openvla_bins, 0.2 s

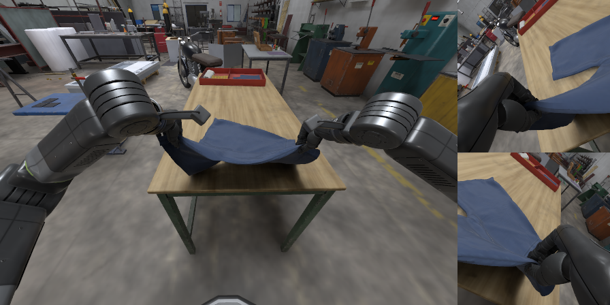R 222 -13 468, -8 62 78, -3 -79 62, 0, tips 15 39 125, 22 51 126, 4 49 126, -13 47 122, -28 49 109. L -146 -27 430, -7 62 78, 2 79 -62, 0, tips 16 -44 123, 22 -53 126, 3 -49 126, -12 -47 121, -28 -49 109. Base. Camera 1274, 0 -75 -67

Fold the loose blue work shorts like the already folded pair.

128 128 128 128 128 128 0 128 128 128 128 128 128 128 128 128 128 128 128 128 128 128 127 128 127 128 128 128 0 128 128 128 128 128 128 128 128 128 128 128 128 128 128 128 128 128 128
